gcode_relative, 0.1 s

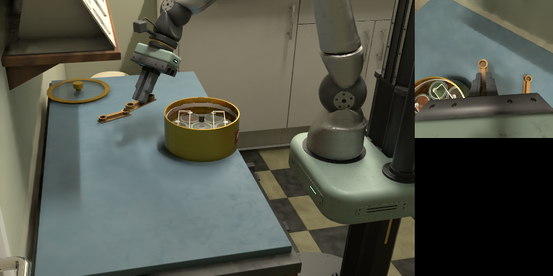R 539 -51 949, 46 38 -81, 64 -77 0, 9. Base. Camera 638 1080 1452, -20 -86 -48, -98 22 2

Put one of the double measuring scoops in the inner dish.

G91 G1 X-15.6 Y4.9 Z3.1 A-0.3 B0.1 C3.9 S0.1
